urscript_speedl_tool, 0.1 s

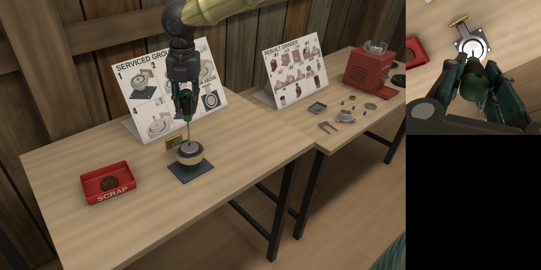R -54 446 716, 1 100 4, 99 -1 -12, 31. Camera 704, -1 62 79, 100 2 0

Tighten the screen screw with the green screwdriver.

speedl(in_tool([0.003, -0.012, 0.000, -0.06, -0.02, 2.19]), a=5)
rq_move(206)
